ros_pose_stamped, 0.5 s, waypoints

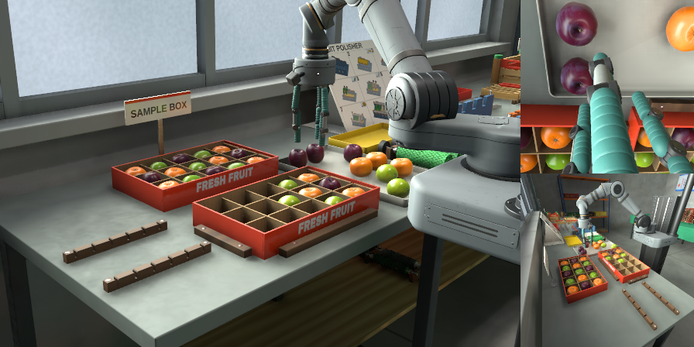R 595 -109 93, -1 1 -100, -68 -74 0, 59. Base. Camera -337 1021 497, 66 -67 -33, -71 -71 1
pose: {position: {x: 0.5949, y: -0.1093, z: 0.0935}, orientation: {x: -0.932, y: 0.363, z: 0.006, w: 0.001}}
gripper: {position: 0.0593}
base: {forward: 0.0000, left: 0.0000, turn_left: 0.000}

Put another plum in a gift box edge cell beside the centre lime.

pose: {position: {x: 0.6319, y: -0.1685, z: 0.0800}, orientation: {x: -0.943, y: 0.331, z: 0.002, w: -0.001}}
